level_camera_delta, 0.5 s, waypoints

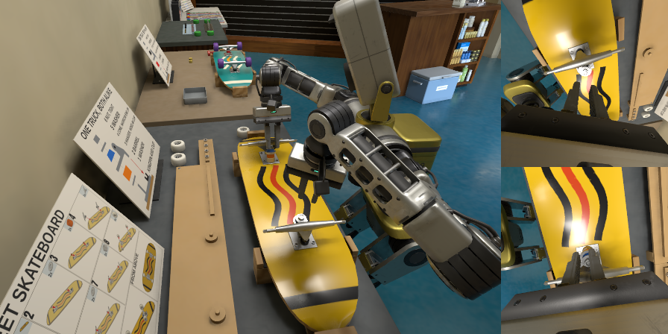R 67 507 887, 4 96 -28, -98 -1 -18, 17. L 123 440 548, -5 96 26, -93 -14 34, 19. Base. Camera 645, 0 56 83, 100 1 0

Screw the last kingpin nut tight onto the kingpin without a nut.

R500498491504501500501 L499499503499500500500 B500499499
